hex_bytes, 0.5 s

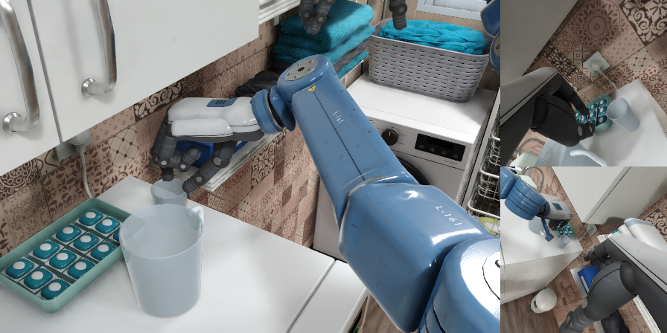R 195 264 878, 0 100 0, -99 0 -15, 136, tips 21 -15 175, 30 148 177, 6 149 178, -18 150 173, -40 147 146. L -112 465 672, -40 91 -1, 88 39 -26, 6, tips 22 -46 177, 22 -85 178, 9 -62 105, -14 -57 93, -31 -56 85. Camera 607, 1 55 83, 100 -1 0

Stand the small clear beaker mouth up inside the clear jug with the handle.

7FF8008008008008000008008008008008008008008008008008008008008008009F864A99186B7EA8B9F697F481880A7F17D2807802800801807802808802800809
